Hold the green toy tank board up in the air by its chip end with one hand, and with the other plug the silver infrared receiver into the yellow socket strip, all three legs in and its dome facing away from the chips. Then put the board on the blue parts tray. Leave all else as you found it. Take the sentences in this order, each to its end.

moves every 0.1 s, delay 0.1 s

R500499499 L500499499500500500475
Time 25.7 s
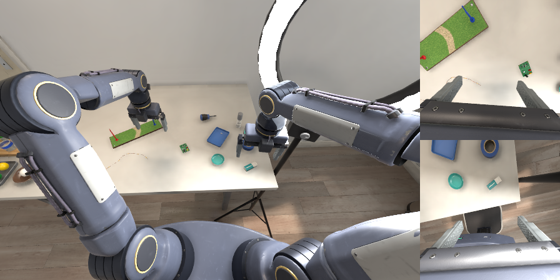C552 R539615319500600500599500490110e576531255 L438633366500600500600500490110e431541296

R493500499 L494498500
R482501499500499500487 L483495501500500500460
R469504503500496500500 L469491502500500500460
R458508510500494500489 L457488503500500500461
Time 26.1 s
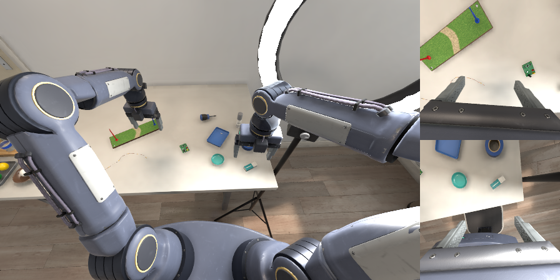C552 R533615320500600500600500491097e575531257 L433632367500600500599500490092e430541296

R454512517500492500500 L458489503
R454515521500490500488 L466491502
R457516524501490501500 L480495501
R459517525501489501492
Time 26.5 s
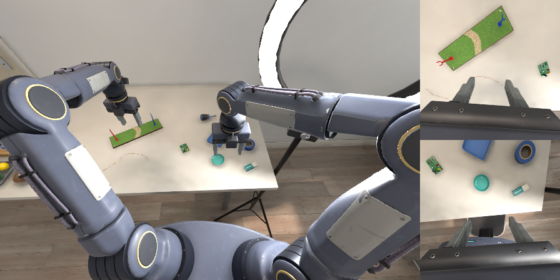C552 R514621328501600499600499504074e564533272 L417628369500600499599500490060e425543295

R460518527501488501500 L499499499
R461519529500489500493
R462520530500489500500
R463522530501488501500
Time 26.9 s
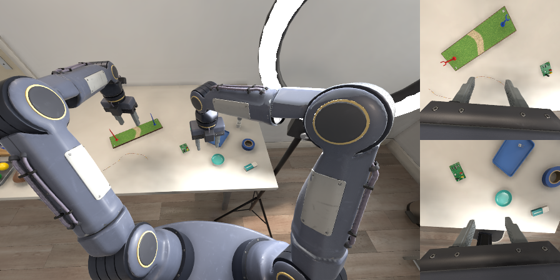C552 R494630342501600499597500523059e547543292 L415628369500600500599500490060e425543295

R465522530501489501500
R466523530501490500500 L502498498
R466526531501490500500
R468528530501490501500 L501499499
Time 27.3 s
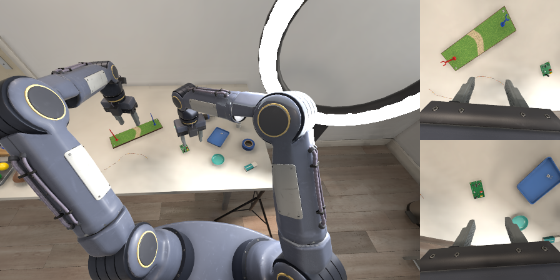C552 R479641355501600499592500538059e533557305 L416628368500600500599500490060e425543295

R473529527501492501500
R479529522501495501500
R487524514
R494517507
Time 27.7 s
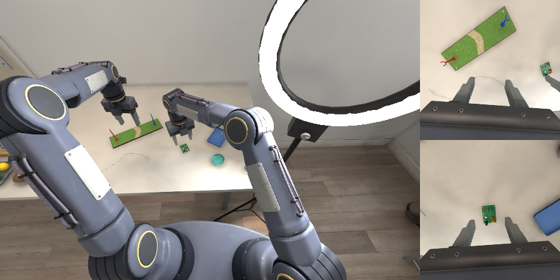C552 R469653364500600499589500546059e524570311 L416628368500600500599500490060e425543295

R499508502
R501503500
hold
hold
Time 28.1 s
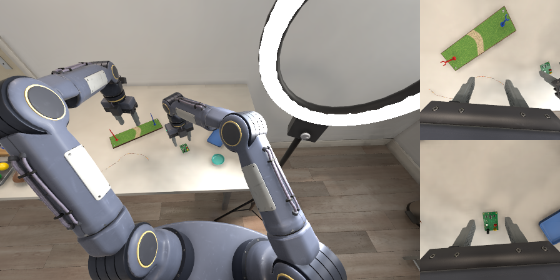C552 R468656366500600500589500546059e521575312 L416628368500600499599500490060e425543295

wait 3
R501498498 L502498498
hold
R501498499
hold
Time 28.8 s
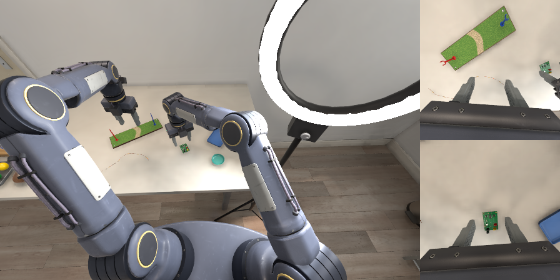C552 R468656366500600500589500546059e521574312 L416627368500600499599500490060e425543295

hold
R501504499500500500485
R501508500
R501510500
R501511500
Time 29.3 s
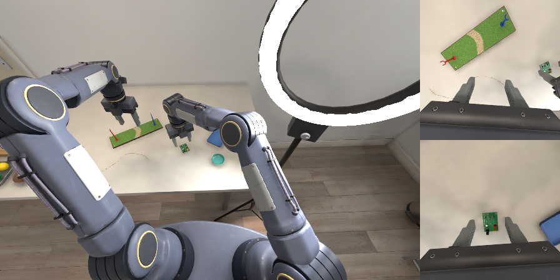C552 R468658366500600500589500546059e521575312 L416627368500600499599500490060e425543294

R501512499
R501511499
R500508499
R501505499
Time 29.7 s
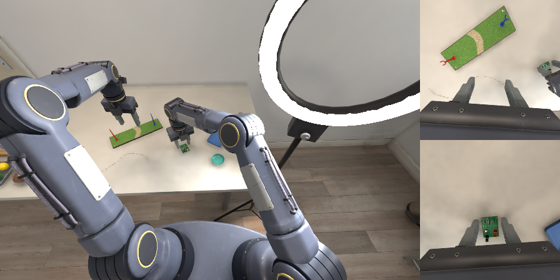C552 R468663366500600500589500546044e521578313 L416627368500600499599500490060e425543294

hold
hold
R500499498500500500460
R500499499500500500460
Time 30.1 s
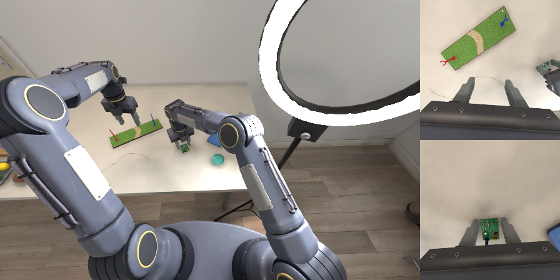C552 R468665366500600500589500546044e520579314 L416627368500600499599500490060e425543294

R501499499500500500460
hold
R501499499500500500490
R501499499500500500490
R500499499500500500490
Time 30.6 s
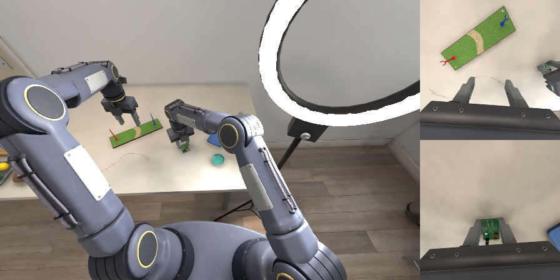C552 R468665366500600500589500546034e520579314 L416627368500600499599500490060e425543294

hold
hold
R501499499
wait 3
R502494498
R504488497 L503499499500499500495
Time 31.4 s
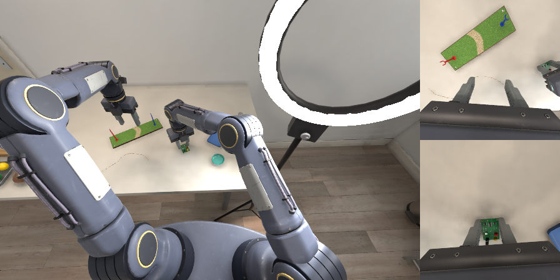C552 R468664366500600500589500546034e520578313 L416627368500600499599500490060e425543294

R510479492500502500500 L512500501500494499500
R516471487499506499500 L524501503500488497486
R525467482498514497500 L538503505499481495500
R530468477498522496500 L548505507499476493484
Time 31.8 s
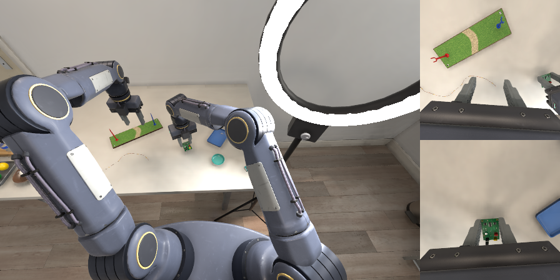C552 R475653361502600499593499536034e526567310 L426628370505600499600495508046e428543296

R534469475498527495500 L552506508498474493500
R536470473497531494500 L553506507497473493493
R536473473497533493500 L553506508496474493500
R535475474498533493500 L552507508496474493494
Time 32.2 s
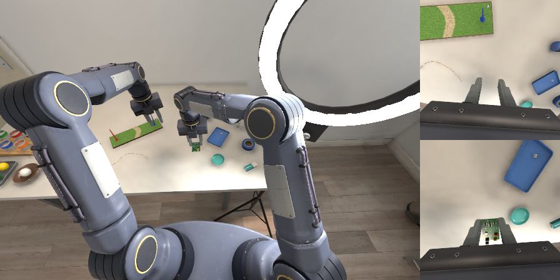C552 R490640350508599493599491491034e534552300 L449632374515599498588487546032e435544302

R534477475499533492500e515478480 L551508508495475493500
R534478474500534491500 L553508507494475493497
R533480475500532491500 L551508508494476494500
R532480476501532490500 L551509508494476494500
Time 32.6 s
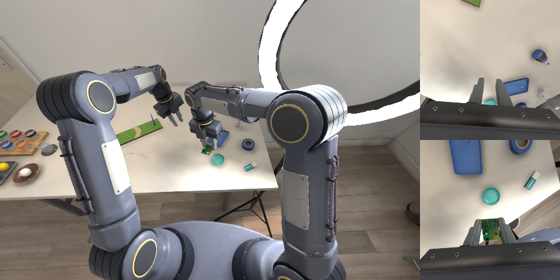C552 R502632341515598488585481451034e539544293 L468635377524597497567485573023e441546306

R533480476502533490500 L552510507493477493500
R532481476502532490500 L551511507493478494500
R531482476503531489500 L550512507493479494500
R531482477503531488500 L549514508493480494497
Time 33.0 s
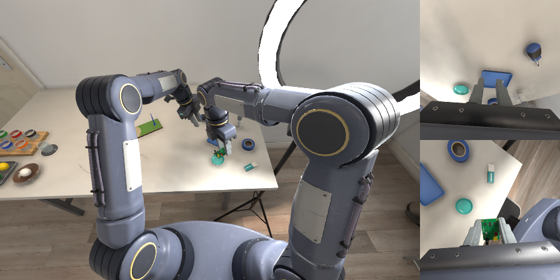C552 R518623329523596481542473413034e544535280 L493641381535594497532491594023e453553314

R530483477504530488500 L548516508493482495497
R527485479504527489500 L546519507494484496497
R520488484503521492500 L539522506496489497497
R513492490502514494500 L530523505498494498497
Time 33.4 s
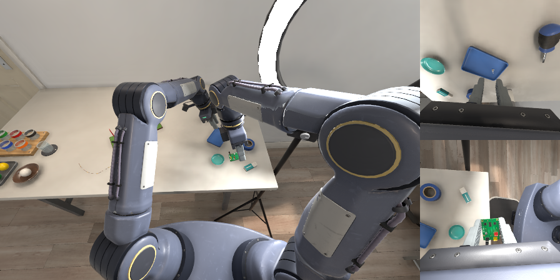C552 R529616321528593476501475403034e548532272 L513649384541591497509499600020e464561320

R506497495 L517519502
L507514500500499499500
R499499499500500500500 L501506500
L500501499
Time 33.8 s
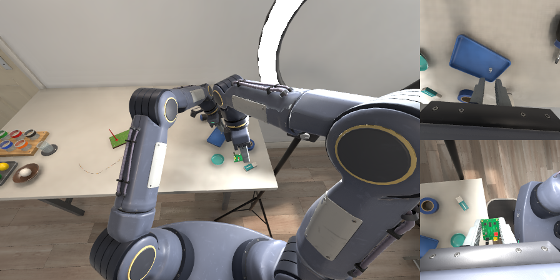C552 R531616320530592475495475403034e548531271 L517656385542591497507500600020e467565322

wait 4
R500500499
L499499500
R499500499
L499500499
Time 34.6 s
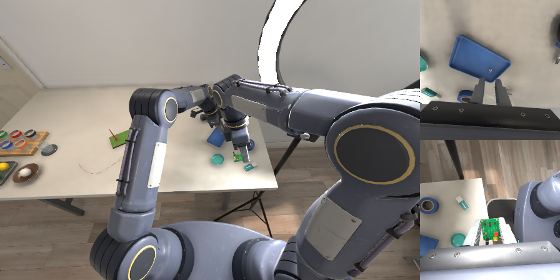C552 R530616320530592475495475403034e548531271 L517656385542591497507500600020e467565323

hold
hold
L501502498500501500495
L501505498500502500500
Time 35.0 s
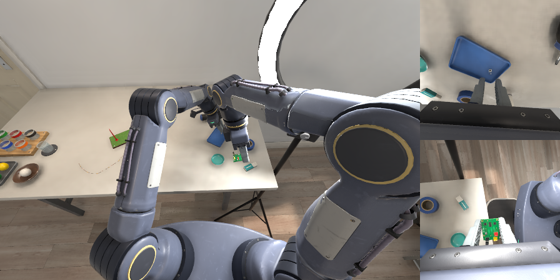C552 R530616320530592475495475403034e548531271 L517656385542591497507500600020e467565323

L500508498
L500509499
L500509499
L500508499
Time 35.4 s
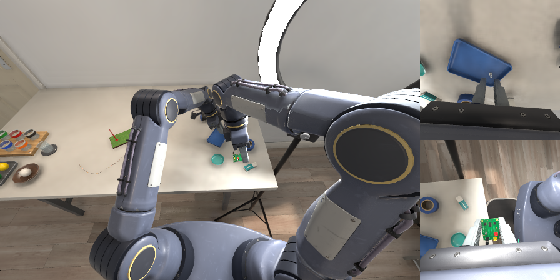C552 R530616320530592475495475403034e548531271 L517659385542591496509500600015e467567324

L500505499
L500503499
hold
hold
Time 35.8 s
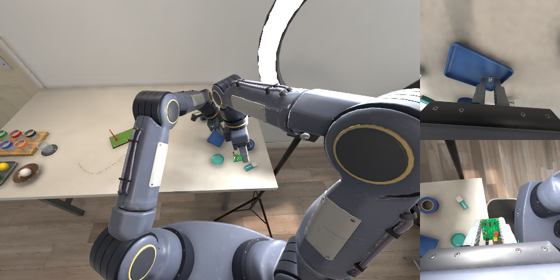C552 R530616320530592475495475403034e548531271 L517662385542591496509500600015e467569325

L500499499500500500485
hold
hold
hold
hold
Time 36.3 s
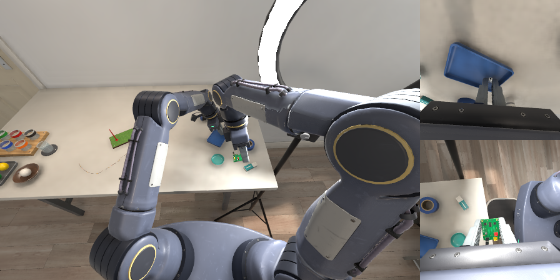C552 R530616320530592475495475403034e548531271 L517662385542591496509500600004e467569325

hold
hold
L500496499
L500493499
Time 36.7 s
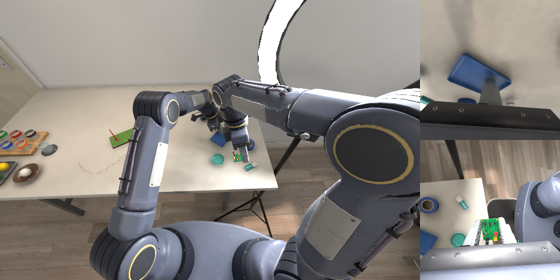C552 R530616320530592475495475403034e548531271 L517662385542591496509500600000e467568324

L500489499
L500485499
L500486499
L500489499
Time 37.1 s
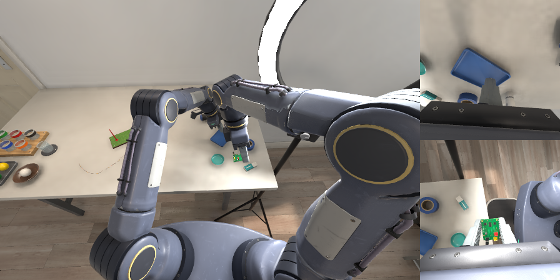C552 R530616320530592475495475403034e548531271 L517657385542591496509500600000e467567323

L500494499
hold
hold
L507498499500506500519
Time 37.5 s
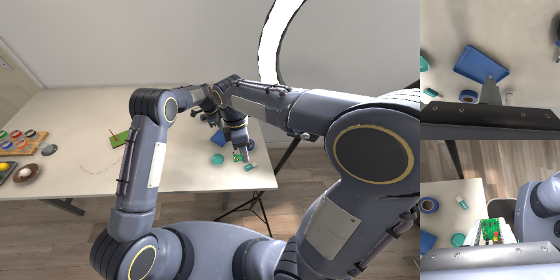C552 R530616320530592475495475403034e548531271 L517655385542591496509500600000e467565323

L513498498501511500521
L514500498501510500500
L511502498500507500500
L506502498500504500500
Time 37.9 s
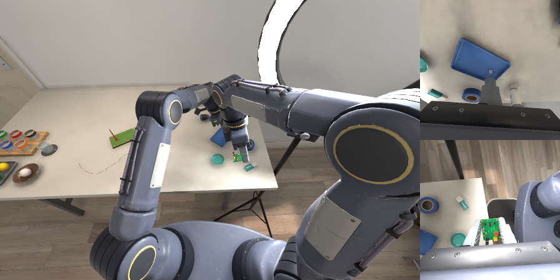C552 R530616320530592475495475403034e548531271 L522655385541591491521500598003e469568324

hold
hold
hold
L500503499500500499494
L501506499
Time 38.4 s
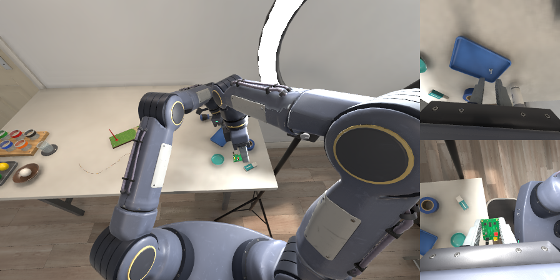C552 R530616320530592475495475403034e548531271 L523656384541591490524500597021e470570324

L501508499499500500500
L500509499
L500509499
L500507499
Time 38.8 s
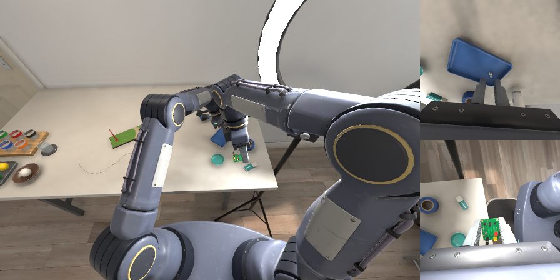C552 R530616320530592475495475403034e548531271 L523660384541590489524501597015e470573326

L500505499
L500504499
hold
hold
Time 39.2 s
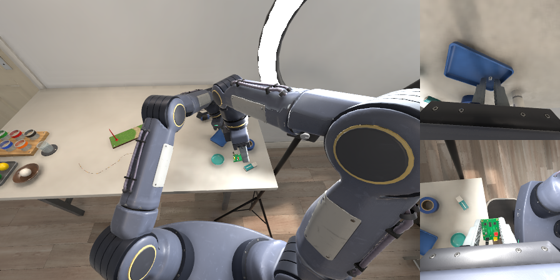C552 R530616320530592475495475403034e548531271 L524662384541590490524500597015e470573326

L499499499500500500485
hold
hold
hold
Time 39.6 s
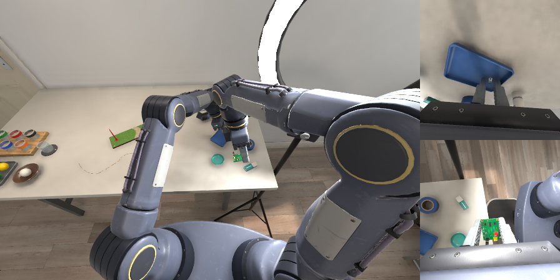C552 R530616320530592475495475403034e548531271 L523663384541590489524500597008e470574326

hold
L500496499
L500493499
L500488499
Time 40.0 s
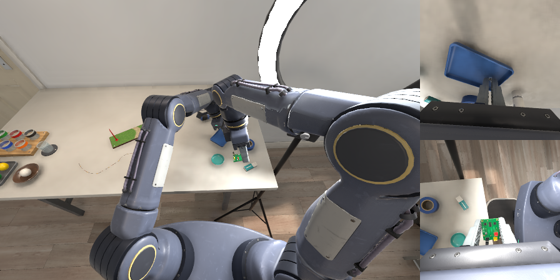C552 R530616320530592475495475403034e548531271 L523662384542590489524500597005e470573326

L500485499
L500486499
L500489499
hold
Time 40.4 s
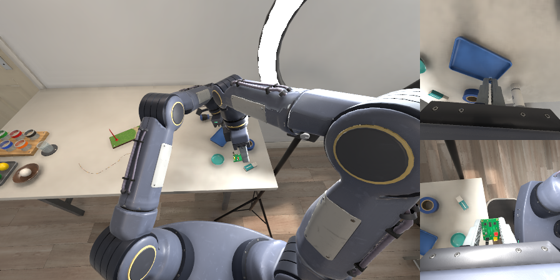C552 R530616320530592475495475403034e548531271 L523656384541590489524500597005e470571325

L500498500
hold
L500499499
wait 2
R494500501 L496491497503504498500
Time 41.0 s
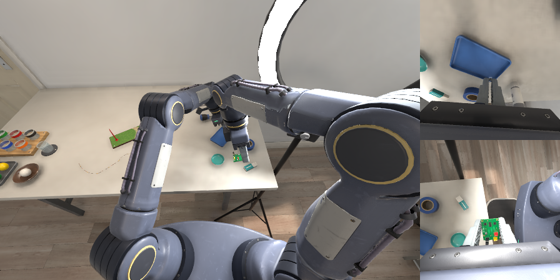C552 R530616320530592475495475403034e548531271 L523655384541590489524501597005e470570325

R486500504 L492482494505510495500
R477499507 L486477490508517491500
R472499510 L483478487512522488500
R469499512 L482479485514524486500
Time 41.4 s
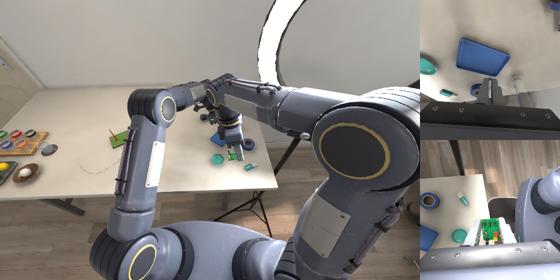C552 R523616322530592475495475403034e541534275 L519648381548587490541488590005e459563322

R469500512 L483481484515524486500
R469500511 L483482484516524486500
R470500510 L484484484517523486500
R470499511501500500500 L484485483519523486500
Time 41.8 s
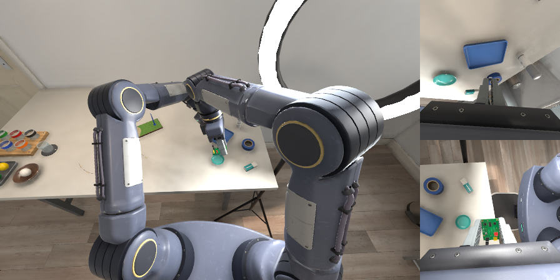C552 R510616328530592475495475403034e532538281 L512640375562577489563458565005e442558318

R470499511 L484485483520522486500
R476500509 L484485483520521486500
R483500506 L484485483521520486500
R492500502 L485485483522518486500
